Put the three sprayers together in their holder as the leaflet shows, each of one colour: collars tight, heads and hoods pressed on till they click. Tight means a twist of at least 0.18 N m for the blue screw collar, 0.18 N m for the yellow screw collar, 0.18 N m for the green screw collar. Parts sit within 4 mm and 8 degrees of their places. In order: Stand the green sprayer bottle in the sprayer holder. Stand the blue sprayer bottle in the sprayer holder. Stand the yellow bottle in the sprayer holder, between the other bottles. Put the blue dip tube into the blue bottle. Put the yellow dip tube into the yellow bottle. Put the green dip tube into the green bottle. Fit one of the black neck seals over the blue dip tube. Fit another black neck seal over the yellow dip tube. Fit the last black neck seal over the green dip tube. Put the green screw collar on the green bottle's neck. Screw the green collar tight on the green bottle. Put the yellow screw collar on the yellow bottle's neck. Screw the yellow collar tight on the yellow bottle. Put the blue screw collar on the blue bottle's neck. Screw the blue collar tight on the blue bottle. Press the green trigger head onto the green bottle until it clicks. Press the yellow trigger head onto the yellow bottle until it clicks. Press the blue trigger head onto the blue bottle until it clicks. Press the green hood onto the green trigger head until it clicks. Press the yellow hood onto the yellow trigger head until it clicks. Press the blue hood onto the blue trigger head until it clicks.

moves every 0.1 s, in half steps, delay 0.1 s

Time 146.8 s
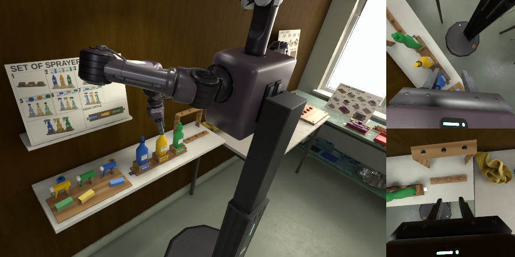C532 R547662567487598513571500570040e624563563 L478655475526596509533500405055e442563401

L425552491504418493500
L423556498505418494500
L421558501506418497500
L418558507506420497500
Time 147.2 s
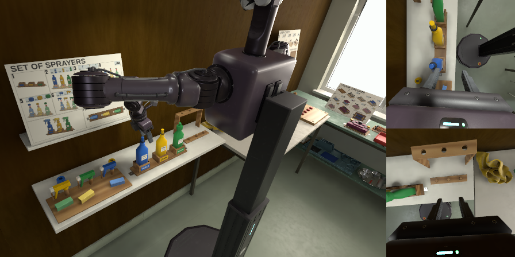C532 R547662567487598513571500570040e624563563 L461667474519595526582499443055e446570388

L418560512507422498500e503518494
L419564518508422500500e498518509
L420566519508422500500
L423570522507428501500
